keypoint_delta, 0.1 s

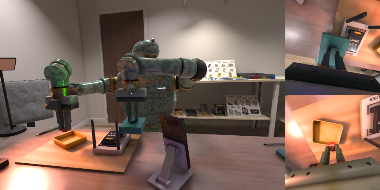R -305 212 559, 0 100 -3, 97 0 -24, 19. L -45 198 586, 0 100 1, -98 0 19, 17. Base. Camera 301, -1 17 98, 100 4 0

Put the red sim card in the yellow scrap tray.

R497503532513500500492500505 L456498490510500495489500499 B500500500
